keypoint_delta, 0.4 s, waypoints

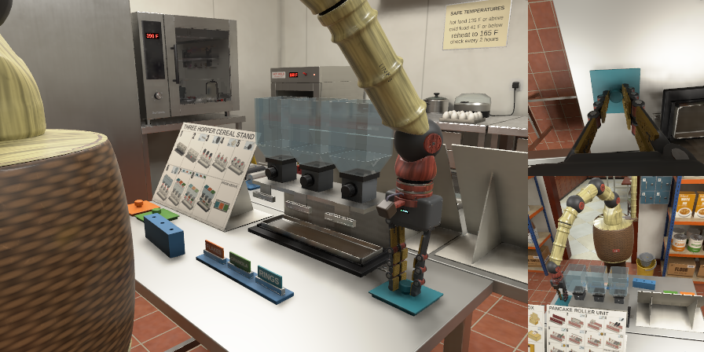R 269 399 730, -1 100 0, -64 0 77, 26. Base. Camera 435, 0 24 97, 100 2 0

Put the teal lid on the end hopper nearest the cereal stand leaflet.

R488347517495500508507500493 B500500500
